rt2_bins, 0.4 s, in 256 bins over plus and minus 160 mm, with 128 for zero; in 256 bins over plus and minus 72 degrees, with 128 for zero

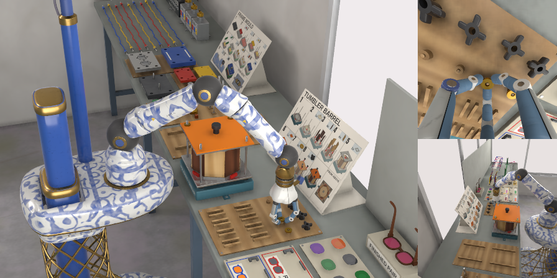R 525 -282 16, 0 0 -100, -5 -100 0, 18, tips 0 -18 146, 15 8 146, -15 8 146. Base. Camera -224 -1748 1349, 27 80 -53, 95 -32 0

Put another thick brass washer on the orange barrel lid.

0 125 131 153 128 128 128 249 128 128 128 128 128 128 128 128 128 128 128 128
